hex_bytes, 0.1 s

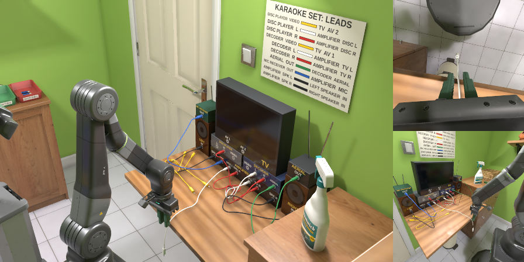R -125 999 1080, 1 100 2, -79 0 62, 18. Base. Camera 1822, 0 49 87, 100 1 0

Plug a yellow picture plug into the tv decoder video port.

80F80787F81581180BD6E800800800
